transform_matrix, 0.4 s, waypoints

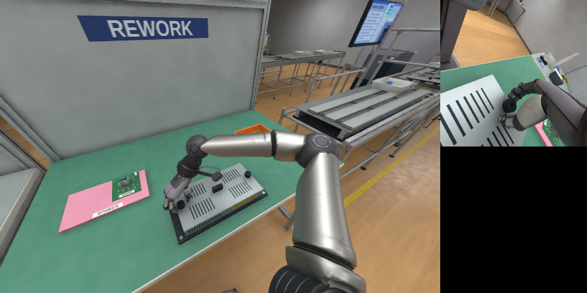R 403 -48 865, 0 -1 -100, -24 97 -1, 33, tips 13 16 104, 20 62 105, 6 62 105, -9 34 55. Base. Camera 126 -42 1306, 68 -36 -63, -47 -88 0
matrix: -0.971 -0.240 0.000 0.403 -0.240 0.971 -0.009 -0.048 0.002 -0.009 -1.000 0.865; gripper: 0.033; thumb: 0.013 0.016 0.104; index: 0.020 0.062 0.105; middle: 0.006 0.062 0.105; ring: -0.009 0.034 0.055
base: 0.000 0.000 0.000

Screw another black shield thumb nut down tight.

matrix: -0.310 -0.951 0.000 0.403 -0.951 0.310 0.002 -0.047 -0.002 0.000 -1.000 0.865; middle: 0.006 0.063 0.105
